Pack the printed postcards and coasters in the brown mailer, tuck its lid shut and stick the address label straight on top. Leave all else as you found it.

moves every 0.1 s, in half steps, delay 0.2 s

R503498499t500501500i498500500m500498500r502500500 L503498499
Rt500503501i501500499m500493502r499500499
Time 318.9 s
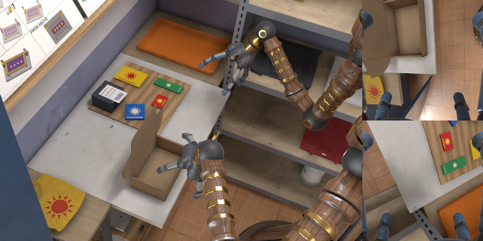C550 R568829595449586497491499600195t500390679i609500679m500609679r391500679e664829539 L532818462488589544597501525196t500610679i610500679m500390679r390500679e563759329

Rt500520506i500500499m500487504r500500499
R502500501t500520506i499500499m500487504r501500499
Rt500520505m500487503
Rt500523503i497500500m500487503r503500500
Rt500527500i496500500m500487502r504500500
Rt500526499i496500501m500487502r504500501
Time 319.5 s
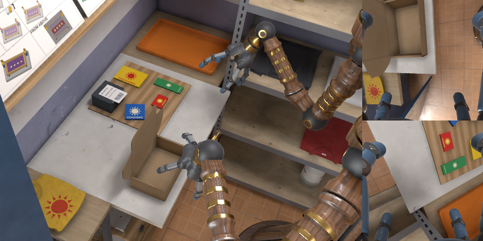C550 R568829595449586497491499600164t500411685i607500678m500595683r393500678e664829539 L532818462488589544597501525196t500610679i610500679m500390679r390500679e563758329

Rt500526496i495500500m500487501r505500500
Rt500525494i495500500m500487501r505500500
Rt500525492i496500500m500487500r504500500
Rt500524490i497500500m500487500r503500500
Rt500523488m500487499
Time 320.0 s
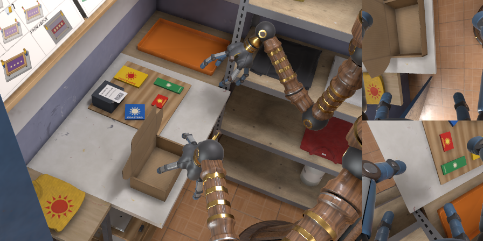C550 R568829595449586497491499600103t500453683i600500679m500575686r400500679e664829539 L532818462488589544597501525196t500610679i610500679m500390679r390500679e563758329

Rt500519491m500487499
Rt500514493m500487498
Rt500512495m500487498
R504498500t500512495m500487497
Rt500511495m500487497
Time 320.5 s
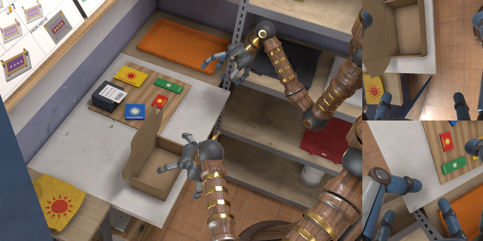C550 R568829595449586497491499600049t500487668i598500679m500556685r402500679e664829539 L532818462488589544597501525196t500610679i610500679m500390679r390500679e563758329

R504498500t500511494m500487496
Rt500511493m500488496
Rt500511493m500488496
R501502503t500511492m500488495 L504498500
R493508512502504497500t500511491m500488495 L510492499503498495500
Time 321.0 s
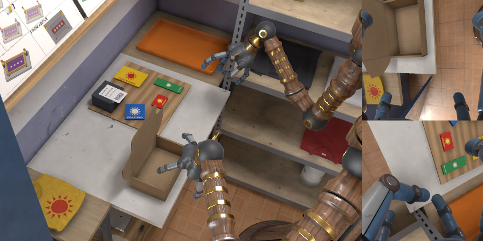C550 R568829595449586497491499600008t500506658i598500679m500535679r402500679e664829539 L532818462488589544597501525196t500610679i610500679m500390679r390500679e563758329

R483518525504512493500t500512486m500489494 L515484495506494490500
R471536543508520491500t500512482m500489494 L523474492510492483500
R460550558510524487500t500511481m500489494 L528466491514490476500
R452554567512528484500t500510483m500491495 L528462488515486470500
R450556571514530483500t500507487m500491496 L527458490516486468500
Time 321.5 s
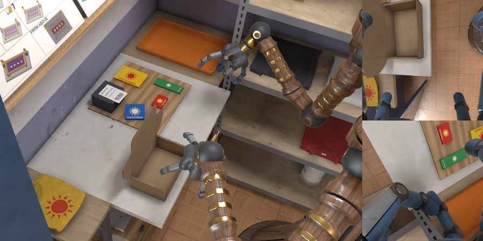C550 R563835603455589505502495600000t500525637i598500679m500517671r402500679e662828545 L536814461494587549595489530196t500610679i610500679m500390679r390500679e568759325

R449558572514532483500t500504491m500492496 L526456492517486471500
R448558571514532483500m500492496e461470568 L523452492517486471500
R449558570516530484500m500492495e454466568 L523450492518486469500
R453554565515528486500m500492495 L520448493518484469500
R464540551510522490500m500492495 L516444493515484470500e525520493
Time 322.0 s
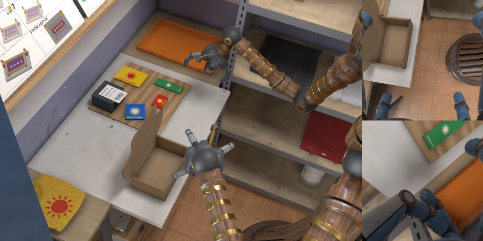C550 R549852624476594525528482594000t500534621i598500679m500505665r402500679e653820564 L543801459511578562582458539196t500610679i610500679m500390679r390500679e577762320

R477526535508514493500t500500499m500493496 L512442495515484470500
R490514517504508498500m500493496 L511442497515484470500
Rm500493495 L509442496514482471500
R503498499502500501500m500493495 L503444495514480471500
Rm500493495 L497448498513480473500
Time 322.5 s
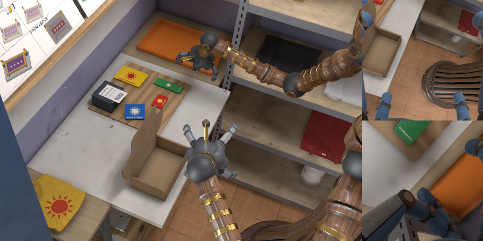C550 R542860634489593534540473588000t500533619i598500679m500500662r402500679e645815571 L546787458519565573561434543196t500610679i610500679m500390679r390500679e582766318

Rm500493496 L489456503513478473500
Rm500493496 L484464507513476473500
L482468511512476475500
Rt500501499m500493495 L482472511512476475500
L482474508514476476500
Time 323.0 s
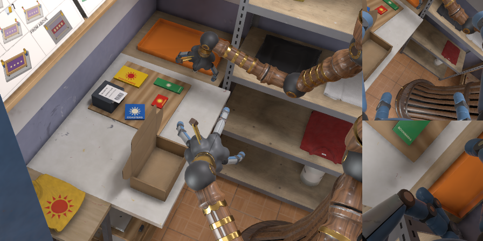C550 R542860634488593535540472587000t500533619i598500679m500499661r402500679e645815571 L544773458518551584532416544196t500610679i610500679m500390679r390500679e587768316

Rm500493495 L480476507514476476500
Rm500493495 L476476505515478474500
L475474504515478474500
L476474502515478474500
L475476499514478476500
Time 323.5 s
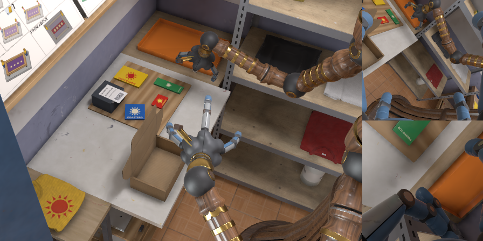C550 R542860634488593535540472587000t500532619i598500679m500498660r402500679e645815571 L536765461508535593496407535196t500610679i610500679m500390679r390500679e591773316

L473476498514478476500
L472476496515478474500
L472478493515478474500
L470480492515478474500
L469480489515478474500
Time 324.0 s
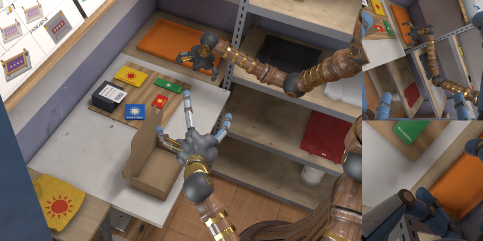C550 R542860634488593535540472587000t500532619i598500679m500498660r402500679e645815571 L528759461497523597469407521196t500610679i610500679m500390679r390500679e594775316

L469480487517480475500
L467482486517480475500
L464484482517478475500
L465486477517478475500
L464486475517478475500
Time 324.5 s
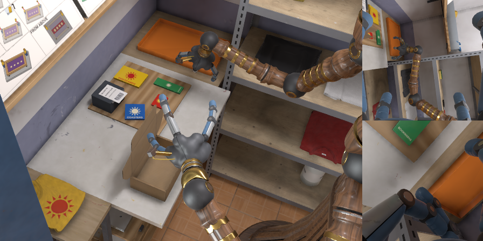C550 R542860634488593535540472587000t500532619i598500679m500498660r402500679e645815571 L518753458482512598443418500196t500610679i610500679m500390679r390500679e598775315

L461490471517478475500
L460492465517476478500
L458494460517476478500
L460498457516476477500
L458504448515474478500
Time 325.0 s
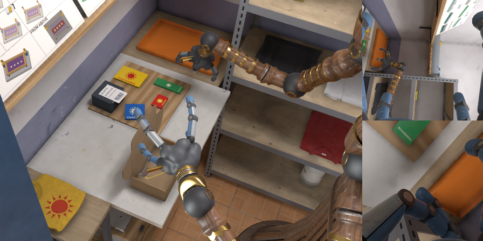C550 R542860634488593535540472587000t500532619i598500679m500498660r402500679e645815571 L506750450463503593428436474196t500610679i610500679m500390679r390500679e602772311

L457506446513472482500e500414463
L467506453508476486500e490390462
L477506459506482490500e483372465
L481506461505484491500e481374473
L476506458505482491500e481394485
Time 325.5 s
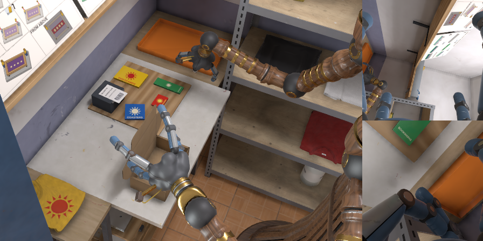C550 R542860634488593535540472587000t500532619i598500679m500498660r402500679e645815571 L493751436443501582426456449196t500610679i610500679m500390679r390500679e604754302

L469504457509480489500e479408493
L466500460515478486500e478430499
L469490478522482485500e476472505
L478482494524488486500e477496508
L490486501514494492500e483498506
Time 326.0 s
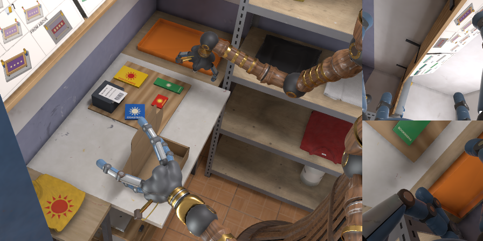C550 R542860634488593535540472587000t500532619i598500679m500498660r402500679e645815571 L484753424430501571432469433196t500610679i610500679m500390679r390500679e601729298

hold
hold
hold
L503498502
hold
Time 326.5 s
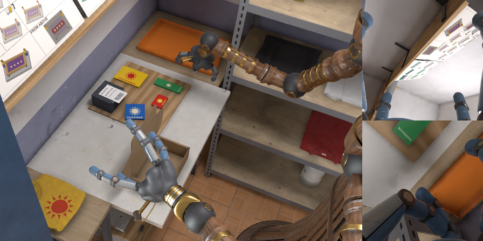C550 R542860634488593535540472587000t500532619i598500679m500498660r402500679e645815571 L480750423426498567434482427196t500610679i610500679m500390679r390500679e599728298

L504496505
hold
L505496503
hold
hold
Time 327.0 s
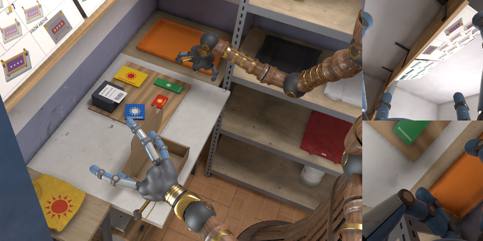C550 R542860634488593535540472587000t500532619i598500679m500498660r402500679e645815571 L480750424426498567434481427196t500610679i610500679m500390679r390500679e598727299

L502496501503498499500
L492488502515496495500
L483480506527492490500
L478478506533490487500
L476482505534490485500
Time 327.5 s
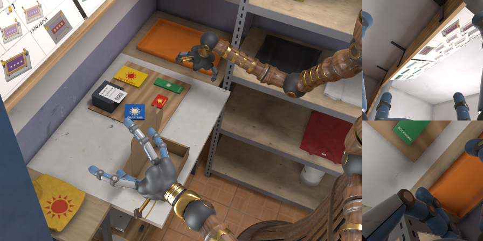C550 R542860634488593535540472587000t500532619i598500679m500498660r402500679e645815571 L478748424424495564436492423196t500610679i610500679m500390679r390500679e596730300

L477484503532490484500e473524515
L480484502531490486500e472522516
L481488501531490486500e475526516
L481494501532490484500e474528517
L479498500532492484500
